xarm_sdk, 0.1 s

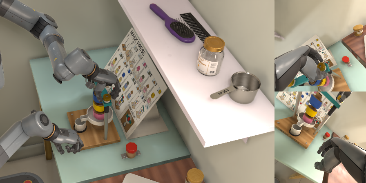R 310 -188 81, 0 0 -100, 100 0 0, 29, tips 16 24 123, 26 70 125, 6 69 124, -13 40 67. L 480 -115 251, 0 0 -100, -99 -16 0, 35, tips 17 -21 124, 26 -72 125, 6 -72 125, -13 -41 66. Base. Camera 139 -1202 1350, 29 67 -68, 94 -32 8
right.set_servo_cartesian([310.5, -188.3, 80.6, 180.0, 0.2, 90.1])
right.set_gripper_position(253)
right.move_thumb(16.4, 24.3, 123.3)
right.move_index(25.6, 69.5, 124.6)
right.move_middle(5.6, 69.3, 124.1)
right.move_ring(-13.1, 40.3, 66.7)
left.set_servo_cartesian([480.1, -114.9, 250.8, -180.0, -0.2, -80.7])
left.set_gripper_position(306)
left.move_thumb(17.2, -21.1, 123.7)
left.move_index(25.8, -72.1, 124.5)
left.move_middle(5.6, -72.2, 124.5)
left.move_ring(-13.1, -40.6, 66.3)
base.move(0.0, 0.0, 0.0)

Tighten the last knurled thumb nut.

right.set_servo_cartesian([310.4, -188.1, 80.7, 180.0, 0.2, 90.2])
right.set_gripper_position(254)
right.move_thumb(16.5, 25.0, 123.3)
right.move_index(25.9, 69.6, 124.6)
right.move_middle(5.6, 69.6, 124.1)
right.move_ring(-13.4, 40.8, 66.3)
left.set_servo_cartesian([480.1, -115.7, 249.8, -180.0, -0.2, -80.7])
left.set_gripper_position(305)
left.move_thumb(17.1, -21.2, 123.7)
left.move_index(25.7, -72.8, 124.5)
left.move_middle(5.6, -72.5, 124.6)
left.move_ring(-13.3, -40.6, 66.4)
base.move(-0.1, 0.0, 0.0)
